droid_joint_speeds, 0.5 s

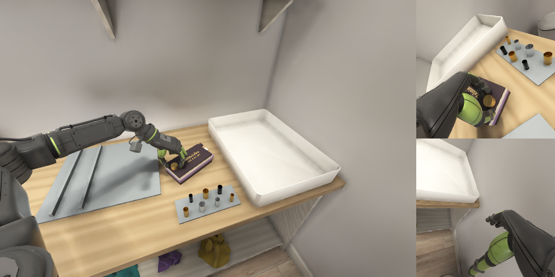R joints 90 82 -61 133 -99 87 -130, 378 -303 242, 0 0 -100, 100 0 0, 96, tips 15 -12 123, 21 106 124, 4 106 125, -13 107 122, -28 104 102. L joints 73 73 -79 96 109 -56 -43, 468 333 71, -1 0 -100, -56 83 1, 34, tips 15 -22 124, 24 -71 125, 6 -71 125, -10 -40 62, -22 -40 55. Torso joints 343. Base. Camera 101 34 545, 73 31 -61, 39 -92 0

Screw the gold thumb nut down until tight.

[0.00, 0.00, 0.00, 0.00, 0.00, 0.00, 0.00, 0.00, 0.000, 0.000, 0.000, 0.000, 0.000, 0.000, 0.000, 0.000, 0.000, 0.000, 0.000, 0.000, 0.000, 0.000, 0.000, 0.00, 0.12, -0.07, 0.58, -1.44, 0.10, 2.39, 0.65, 0.000, 0.000, 0.000, 0.000, 0.000, 0.000, 0.000, 0.000, 0.000, 0.000, 0.000, 0.002, -0.001, 0.000, 0.002, 0.000, 0.000, 0.000, 0.000]
